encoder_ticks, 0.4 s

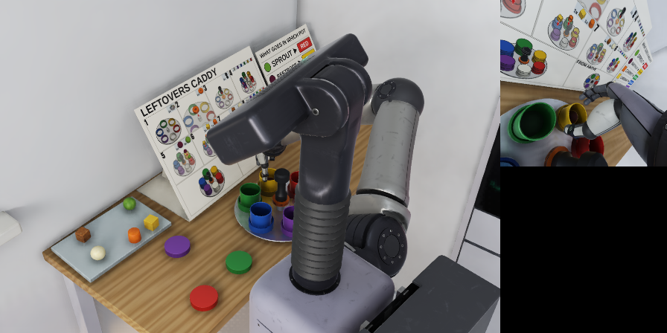R joints 145 55 9 104 -112 -44 89, 516 -374 86, 1 0 -100, 79 -61 0, 51, tips 12 7 104, 20 71 105, 5 71 105, -8 35 50. Torso joints 744. Base. Camera -259 413 950, 57 -55 -61, -69 -72 0
3698,2670,2152,3231,773,1542,3064,51,12,7,104,20,71,105,5,71,105,-8,35,50,744,0,0,2048

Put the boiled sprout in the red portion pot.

3644,2555,2269,3335,765,1465,3225,56,12,5,104,20,73,105,5,73,105,-8,34,56,745,0,0,2048
